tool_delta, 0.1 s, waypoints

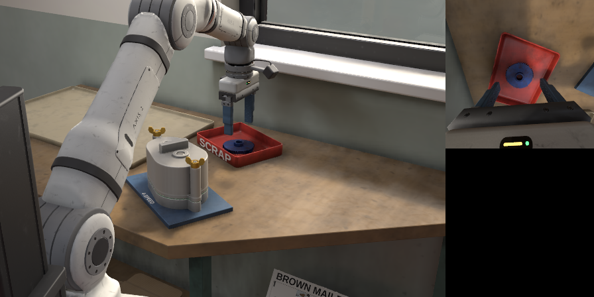R 41 504 1301, 1 100 0, -53 0 -85, 86. Camera 573, 0 40 92, 100 0 0

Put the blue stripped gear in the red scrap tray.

R506508410500500500500
